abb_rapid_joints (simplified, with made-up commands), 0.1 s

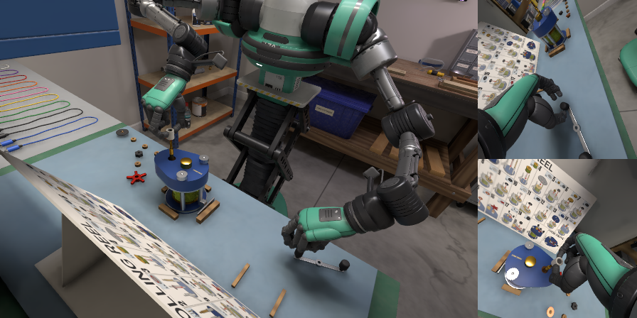R joints 96 34 -99 107 51 -68 86, 522 -21 200, 2 12 -99, 100 -1 2, 5, tips 18 32 107, 18 60 108, 7 44 66, -10 42 59, -22 41 54. L joints 26 50 -15 80 87 -78 -72, 485 350 69, 3 -1 -100, -33 94 -2, 32, tips 15 -23 124, 24 -70 125, 6 -70 125, -10 -40 66, -21 -39 60. Torso joints 292. Base. Camera 857 358 525, -70 -38 -60, -56 82 12
T_ROB_R: MoveAbsJ [95.9,34.0,-98.8,107.3,51.1,-68.4,85.8], v10, fine, tool0;
T_ROB_R: g_MoveTo 5.5;
T_ROB_R: Set_thumb [18.0,31.8,106.5];
T_ROB_R: Set_index [18.4,60.3,107.6];
T_ROB_R: Set_middle [6.7,44.2,66.2];
T_ROB_R: Set_ring [-9.9,41.5,58.9];
T_ROB_R: Set_little [-21.6,40.8,53.8];
T_ROB_L: MoveAbsJ [25.7,50.2,-15.2,79.7,87.2,-78.5,-72.3], v10, fine, tool0;
T_ROB_L: g_MoveTo 32.1;
T_ROB_L: Set_thumb [14.9,-23.3,123.8];
T_ROB_L: Set_index [23.9,-70.3,125.0];
T_ROB_L: Set_middle [5.9,-70.4,124.9];
T_ROB_L: Set_ring [-9.7,-39.8,65.8];
T_ROB_L: Set_little [-21.4,-38.8,59.8];
Set_torso [292.2];
Set_base [0.0,0.0,0.0];

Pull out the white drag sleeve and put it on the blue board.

T_ROB_R: MoveAbsJ [96.3,36.4,-98.5,109.1,51.5,-68.4,85.1], v100, fine, tool0;
T_ROB_R: g_MoveTo 2.0;
T_ROB_R: Set_thumb [18.1,33.3,105.6];
T_ROB_R: Set_index [18.8,57.8,106.3];
T_ROB_R: Set_middle [6.7,44.2,66.1];
T_ROB_R: Set_ring [-10.1,41.7,58.6];
T_ROB_R: Set_little [-20.8,39.9,54.5];
T_ROB_L: MoveAbsJ [25.6,50.3,-15.2,80.0,87.2,-78.5,-72.1], v20, fine, tool0;
T_ROB_L: g_MoveTo 31.9;
T_ROB_L: Set_thumb [15.0,-23.2,123.8];
T_ROB_L: Set_index [23.9,-69.5,125.0];
T_ROB_L: Set_middle [5.9,-71.2,124.9];
T_ROB_L: Set_ring [-9.8,-39.9,65.1];
T_ROB_L: Set_little [-21.6,-38.8,59.6];
Set_base [0.0,0.1,0.0];
